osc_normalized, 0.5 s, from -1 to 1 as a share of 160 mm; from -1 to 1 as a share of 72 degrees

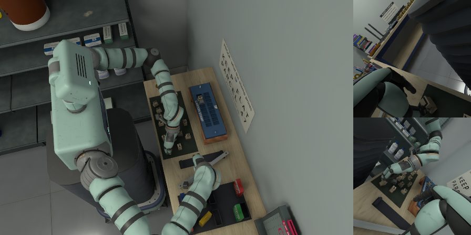R 398 -235 178, 0 0 -100, 9 100 0, 60, tips 13 -11 103, 13 88 104, 5 36 63. L 309 -77 53, 0 0 -100, 41 91 0, 17, tips 13 -19 104, 13 -60 106, 5 -37 62. Base. Camera 276 -570 1321, 7 45 -89, 97 -24 -4

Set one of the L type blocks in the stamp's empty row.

[0.000, 0.000, 0.000, 0.000, 0.000, 0.000, -0.49, 0.000, 0.000, 0.000, 0.000, 0.000, 0.000, 0.000, 0.000, 0.000, 0.003, 0.001, -0.045, 0.002, 0.002, 0.004, 0.59, 0.000, 0.000, 0.000, 0.000, 0.000, 0.000, 0.000, 0.000, 0.000, 0.000, 0.000, 0.000]
